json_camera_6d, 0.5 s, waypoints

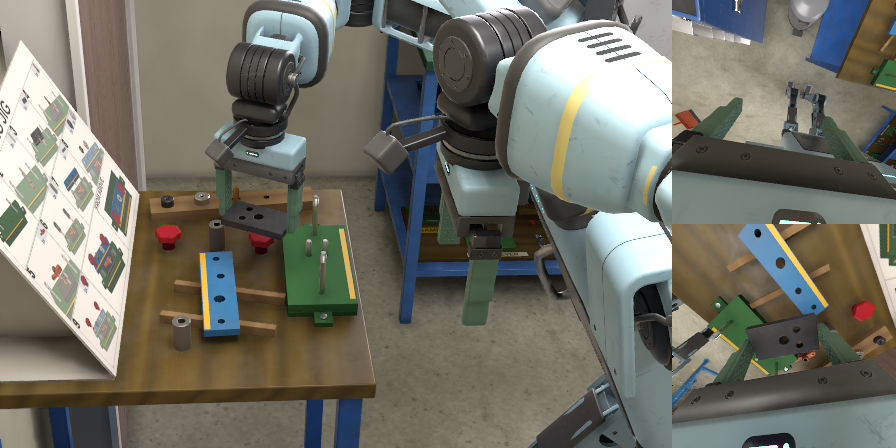R -104 -13 1388, -6 83 56, -94 -24 26, 88. L 113 41 923, -4 83 56, -9 -56 83, 110. Base. Camera 876, 5 -83 -56
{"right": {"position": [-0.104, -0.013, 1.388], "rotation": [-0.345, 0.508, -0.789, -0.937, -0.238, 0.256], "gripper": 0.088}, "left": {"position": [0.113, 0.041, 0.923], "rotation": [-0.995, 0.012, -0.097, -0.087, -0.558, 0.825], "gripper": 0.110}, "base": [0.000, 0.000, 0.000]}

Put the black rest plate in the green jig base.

{"right": {"position": [-0.043, -0.027, 1.393], "rotation": [-0.923, 0.176, -0.341, -0.381, -0.531, 0.757], "gripper": 0.078}, "left": {"position": [0.113, 0.040, 0.922], "rotation": [-0.995, 0.010, -0.099, -0.088, -0.558, 0.825], "gripper": 0.110}, "base": [0.000, 0.000, 0.000]}
